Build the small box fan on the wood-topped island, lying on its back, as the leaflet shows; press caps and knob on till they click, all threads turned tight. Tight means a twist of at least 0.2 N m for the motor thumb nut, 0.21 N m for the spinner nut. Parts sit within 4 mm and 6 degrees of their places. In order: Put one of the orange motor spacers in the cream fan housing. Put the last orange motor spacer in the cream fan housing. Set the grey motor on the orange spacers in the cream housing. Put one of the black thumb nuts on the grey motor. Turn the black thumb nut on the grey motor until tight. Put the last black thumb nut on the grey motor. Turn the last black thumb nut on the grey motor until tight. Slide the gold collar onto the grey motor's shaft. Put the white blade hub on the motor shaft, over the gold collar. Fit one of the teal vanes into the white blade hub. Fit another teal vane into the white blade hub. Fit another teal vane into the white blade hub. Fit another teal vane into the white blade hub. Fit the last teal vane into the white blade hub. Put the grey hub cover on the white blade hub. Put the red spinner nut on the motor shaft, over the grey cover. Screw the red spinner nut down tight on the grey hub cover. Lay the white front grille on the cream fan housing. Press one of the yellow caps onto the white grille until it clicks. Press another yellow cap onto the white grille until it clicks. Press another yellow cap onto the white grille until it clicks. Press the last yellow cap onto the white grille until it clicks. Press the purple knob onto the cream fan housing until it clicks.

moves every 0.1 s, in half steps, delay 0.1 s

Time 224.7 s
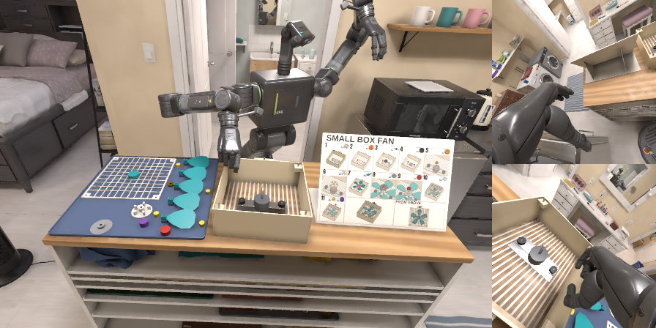C533 R489624437500600500509500400020t516523606i517572608m506544574r490540566l479539560e424598509 L626550540500600500460500592096t515512623i521394624m504394625r487393622l472396602e645540625

R366520537502506501500t500501499i501495498m500500499r500500498l500500499
R369540537500506500500t500499500i500498500m500499500r500500499e461520605
R372552537501506498500t500503499i500497499e471522602
R373556535500508500500t500500501i499502501m500500501r500500501
R373558535500506500500i500501501l500500501
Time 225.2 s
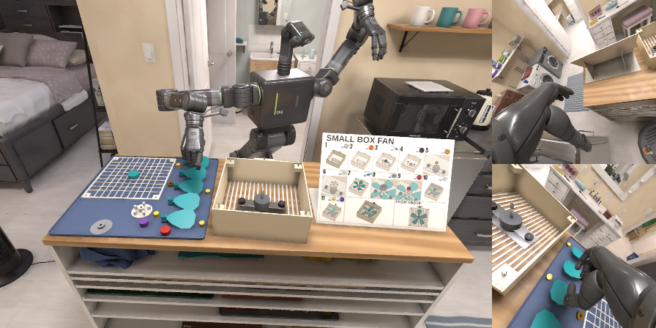C533 R461632445500600500504500400017t517524606i517569607m506543574r490540565l479539559e416602531 L626550540500600500460500592096t515512623i521394624m504394625r487393622l472396602e645540625

R377556533500506500500
R389552530500506500500e497512570
R412548524e500510548
R436552518500504500500e502512531
R461552511
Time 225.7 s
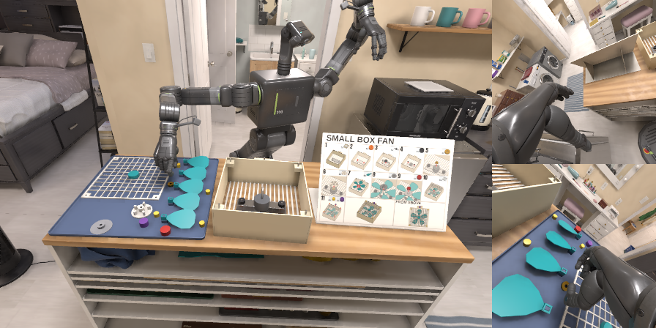C533 R436644452500600500500500400018t517524607i517570608m506544575r490540566l478539560e415606552 L626550540500600500460500592096t515512623i521394624m504394625r487393622l472396602e645540625

R482548505
R493530502
R496516502
R496506502
hold
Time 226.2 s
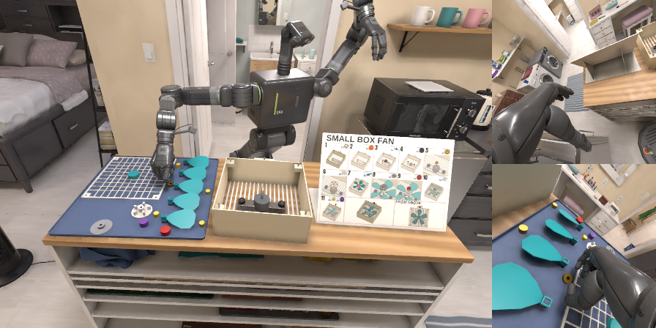C533 R432652454500600500499500400018t517523607i517570608m506544575r490540566l478539560e415606555 L626550540500600500460500592096t515512623i521394624m504394625r487393622l472396602e645540625

hold
hold
hold
R498502499
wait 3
R494508500
R494518500
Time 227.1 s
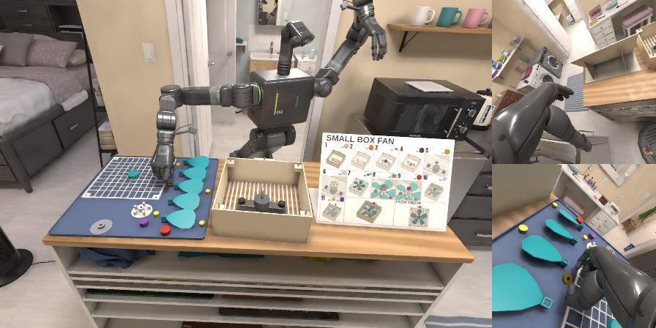C533 R432652453500600500499500400018t517523607i517570608m506544575r490540566l478539560e415606554 L626550540500600500460500592096t515512623i521394624m504394625r487393622l472396602e645540625

R496526499
R496530499
R496528499
R496522502
R499512502
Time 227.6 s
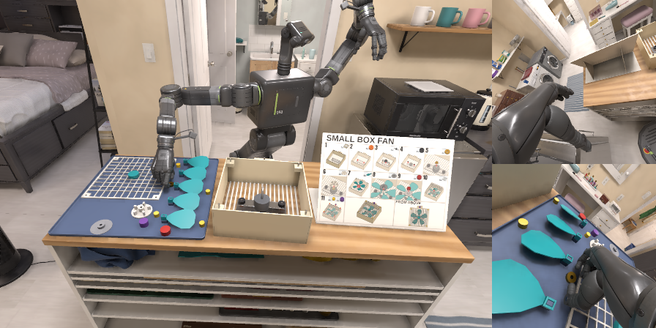C533 R432658453500600500498500400018t517523607i517570608m506544575r490540566l478539560e415606554 L626550540500600500460500592096t515512623i521394624m504394625r487393622l472396602e645540625

R499506502
hold
hold
hold
Rt501505500i501495500
hold
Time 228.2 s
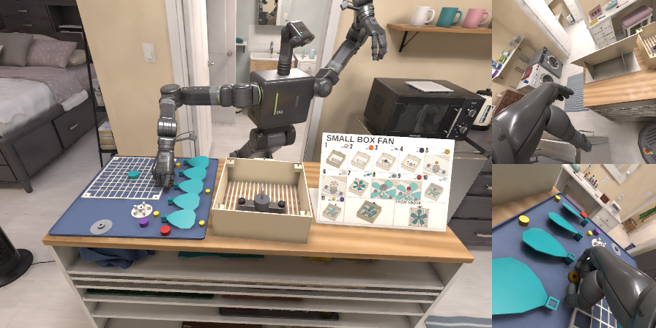C533 R432660453500600500498500400018t517524607i517570608m506544575r490540566l478539560e415606554 L626550540500600500460500592096t515512623i521394624m504394625r487393622l472396602e645540625

Ri500495500
Ri500495500
Rt500501500i500495500
Rt500502500i500497500
Rt500500499
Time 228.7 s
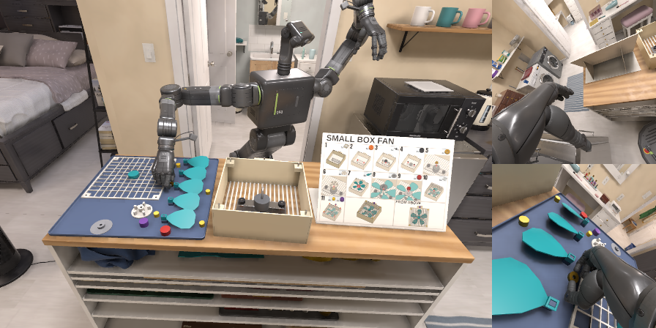C533 R432659453500600500499500400010t517528607i518563609m506544574r490540566l478539560e415606554 L626550540500600500460500592096t515512623i521394624m504394625r487393622l472396602e645540625

R496502502t500502498i501496498m500500498r500500498l501500498
Rm500500497r500500497
Rt500505498i501494497m500500497r500500497l501500497
Rt500504499i501495498m500500497r500500497l501500497
Rt500502499m500500497r500500497
Rm500500497l500501498
R497500500m500500497r500501498
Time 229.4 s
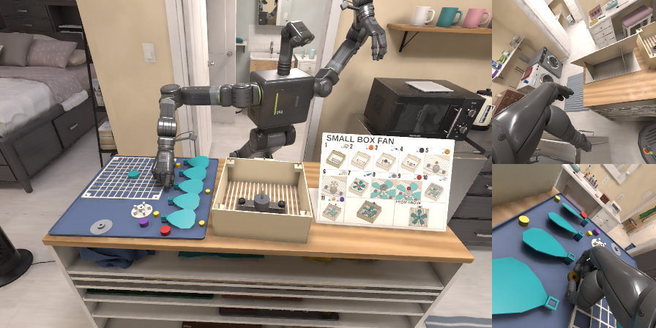C533 R432659453500600500498500400009t518529607i518563609m506544569r490540561l479539556e415606554 L626550540500600500460500592096t515512623i521394624m504394625r487393622l472396602e645540625

R497488500l500501499
R498470499r500501499l500501499
R504444498e500502494
R514424496e499498486
R536416489e498496472
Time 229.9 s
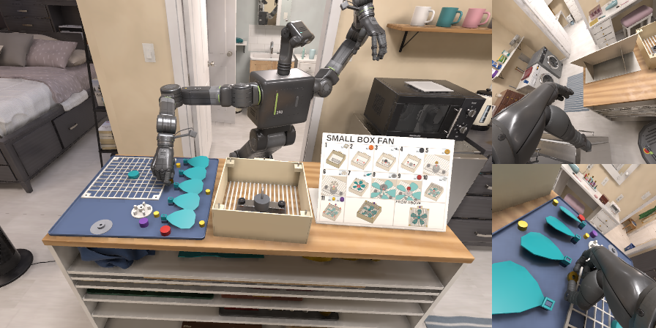C533 R432654453500600500498500400009t518529607i518563609m506544567r490541560l479541554e415606554 L626550540500600500460500592096t515512623i521394624m504394625r487393622l472396602e645540625

R562422480e498486448
R593434470e501488423
R611442462e506482402
R621450460t500503498m500501499r500501499e513484389
R622452461t500504498i501494497m500501498r500501498l500500499
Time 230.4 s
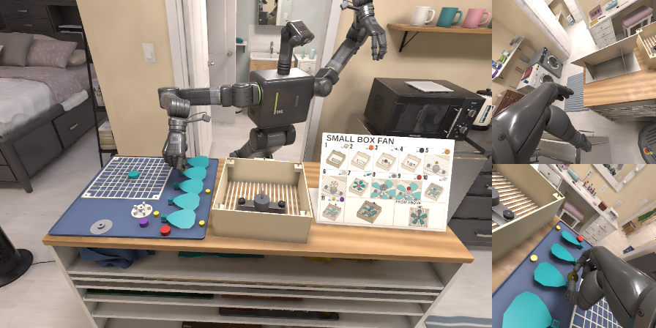C533 R449636447500600500498500400009t518529607i518563609m506544567r490541560l479541554e415604541 L626550540500600500460500592096t515512623i521394624m504394625r487393622l472396602e645540625

R624454462t500505498i501493497m500501498l500501498
R625460461t500505497m500500498r499501498
R626472459t500506497i501492496m500500498r499501498l500501498
R628482458t500505497i501493496
R629492459t499503498i500495497
